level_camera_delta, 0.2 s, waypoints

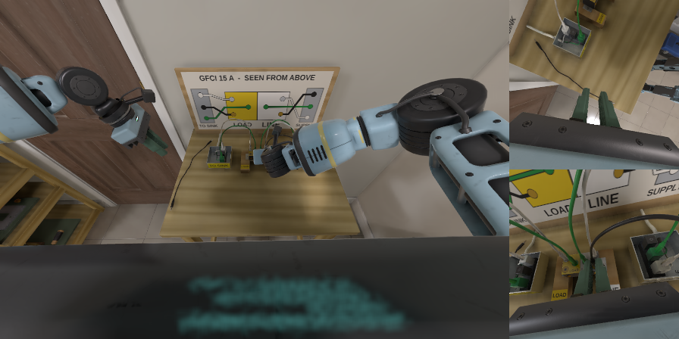R 45 484 464, -7 63 77, 100 0 9, 7. L -276 361 361, 34 94 8, 22 1 -98, 18. Base. Head -1 52. Camera 557, 0 79 62, 100 0 0

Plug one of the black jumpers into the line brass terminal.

R502524498494499499493 L500501502500499500500 B500499500
